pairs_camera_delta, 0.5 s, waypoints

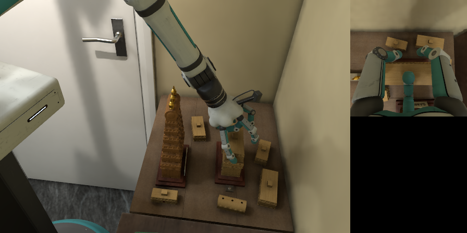R 193 57 860, 54 67 51, -75 65 -7, 79, tips 0 -37 147, 41 -13 150, 50 68 146, 12 -17 93, -80 -26 146. Base. Camera 753, 0 -74 -67

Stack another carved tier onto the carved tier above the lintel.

position x=+0 y=-12 z=-13 grip=-1 thumb thumb_x=+0 thumb_y=+0 thumb_z=+0 index index_x=-6 index_y=+2 index_z=-3 middle middle_x=-1 middle_y=+0 middle_z=+0 ring ring_x=+0 ring_y=+0 ring_z=+0 little little_x=+0 little_y=+0 little_z=+0 | base forward=+0 left=+0 turn_left=+0.0
